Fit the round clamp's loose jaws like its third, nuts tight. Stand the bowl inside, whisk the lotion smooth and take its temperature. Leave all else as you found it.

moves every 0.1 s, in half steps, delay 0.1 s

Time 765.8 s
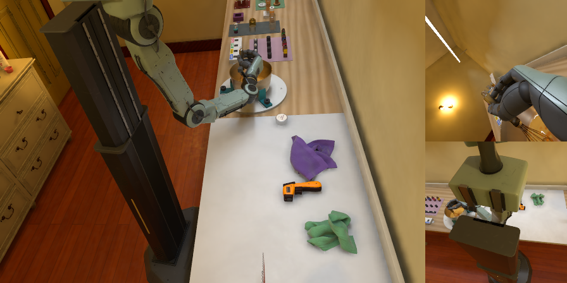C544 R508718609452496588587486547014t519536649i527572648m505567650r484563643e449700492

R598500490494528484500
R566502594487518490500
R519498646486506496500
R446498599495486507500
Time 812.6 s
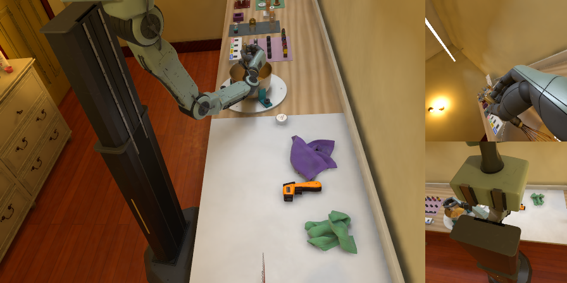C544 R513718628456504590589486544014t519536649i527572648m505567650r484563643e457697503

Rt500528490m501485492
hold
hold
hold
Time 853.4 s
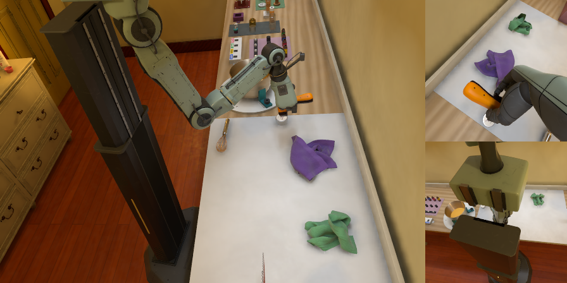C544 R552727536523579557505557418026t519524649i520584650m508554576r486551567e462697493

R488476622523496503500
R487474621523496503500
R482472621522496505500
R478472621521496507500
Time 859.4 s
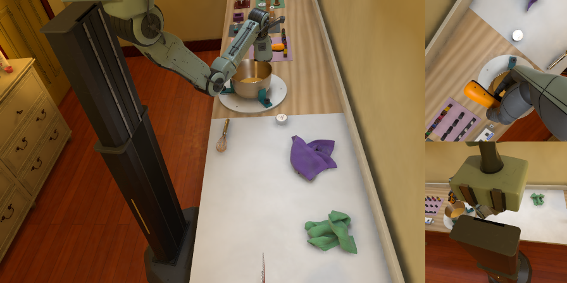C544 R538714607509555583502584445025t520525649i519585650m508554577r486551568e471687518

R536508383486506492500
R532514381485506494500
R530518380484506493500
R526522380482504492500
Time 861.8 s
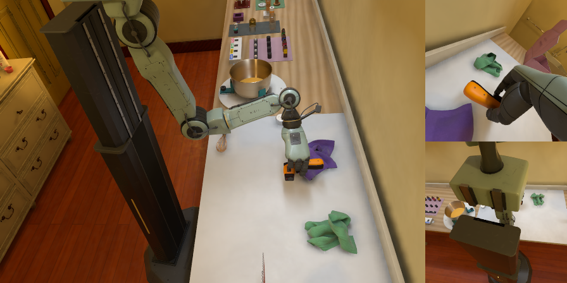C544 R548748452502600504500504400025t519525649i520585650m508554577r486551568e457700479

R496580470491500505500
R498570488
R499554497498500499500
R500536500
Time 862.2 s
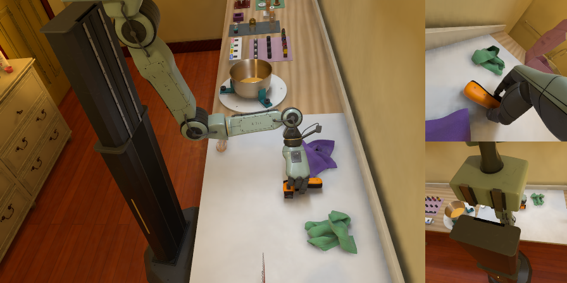C544 R548763448499600500499500400025t519525649i520585650m508554577r486551568e458700478

R500524500
R500512500
hold
hold
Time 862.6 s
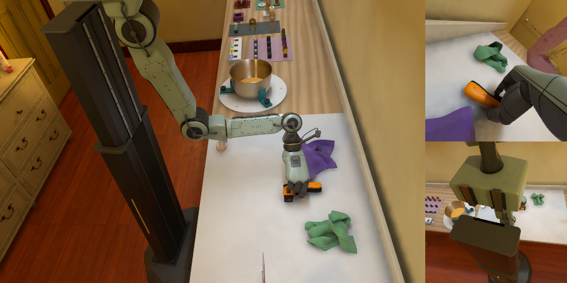C544 R548766447500600500499500400025t519525649i520585650m508554577r486551568e458700478

Rt500506499i501493499
Rt500502500i500498500
Rt500499500i500501500
hold
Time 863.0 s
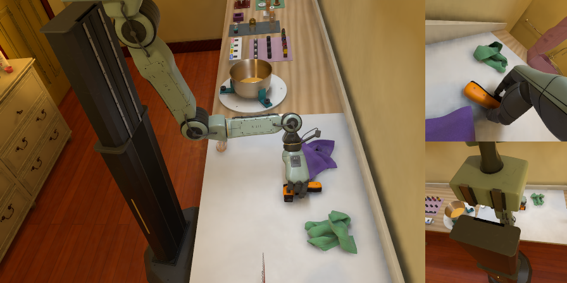C544 R548766447500600500499500400027t519523649i519586651m508554577r486551568e458700478

Ri500501500
Rt500499500
Rt500497500i500503500
Rt500494500i500507500m500499504r500499503
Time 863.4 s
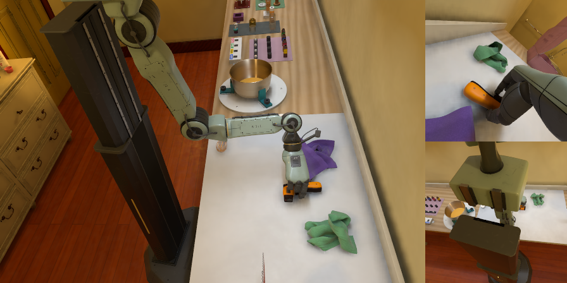C544 R548766448500600500499500400030t519522649i519588651m508554577r486551568e458700478

Rt500492499i500509499m500500507r500499506
Rt500495500m500500507r500499506
Rm500500507r500499507
Ri500501500m500499506r500499506
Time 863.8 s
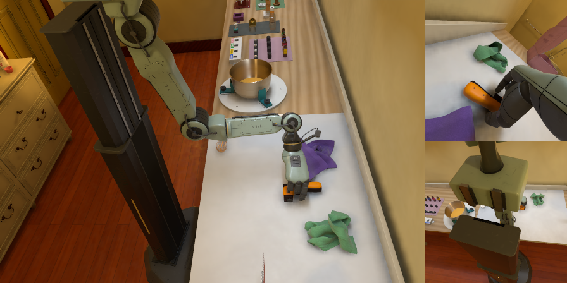C544 R548766447500600500499500400041t519515649i519596650m508553585r486550575e458700478

R500496500r500499504
R500472500r500499502
R499446502m500500501
R492426503
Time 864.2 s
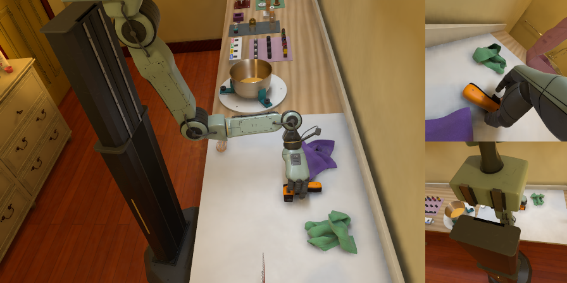C544 R548760448500600500499500400040t519515649i519597650m508552589r486548579e457700478

R483414504
R466410509
R450414515
R452428514
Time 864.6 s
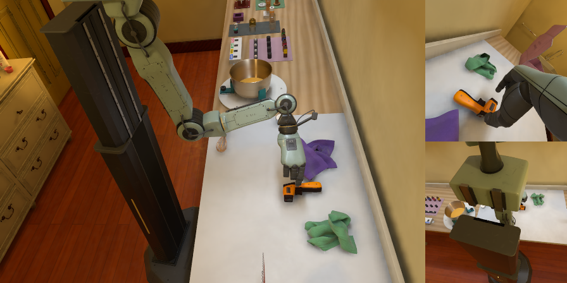C544 R541741450501600500500500400040t519515649i519597650m508552589r486548579e452701479

R463448510
R481474505
R495494502
hold
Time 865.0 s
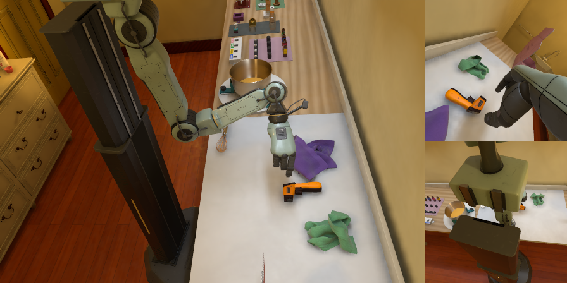C544 R535734451500600500499500400040t519515649i519597650m508552589r486548579e449701479

hold
hold
hold
hold
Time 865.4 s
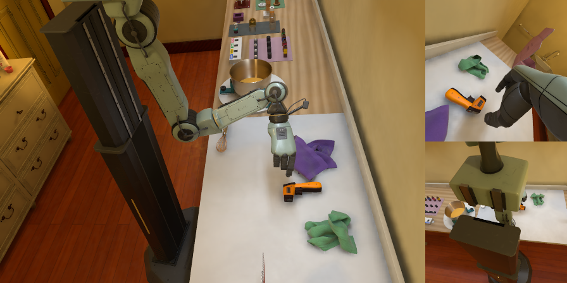C544 R536734451500600500499500400040t519515649i519597650m508552589r486548579e449701479

hold
hold
hold
hold
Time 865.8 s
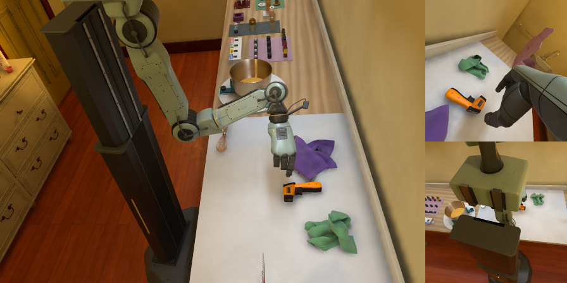C544 R536734451500600500499500400040t519515649i519597650m508552589r486548579e449701479

hold
hold
hold
hold
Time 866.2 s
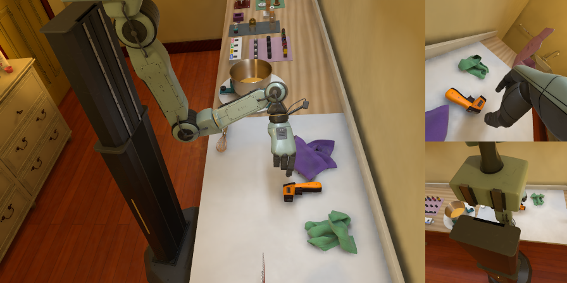C544 R536734451500600500499500400040t519515649i519597650m508552589r486548579e449701479

hold
hold
hold
hold
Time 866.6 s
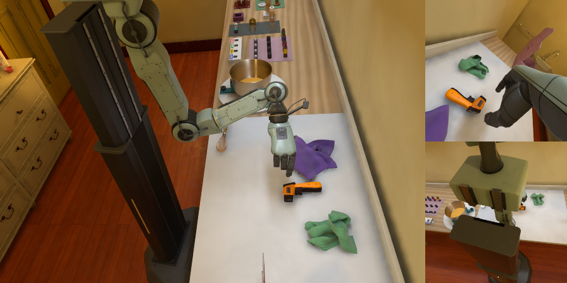C544 R536734451500600500499500400040t519515649i519597650m508552589r486548579e449701479

done
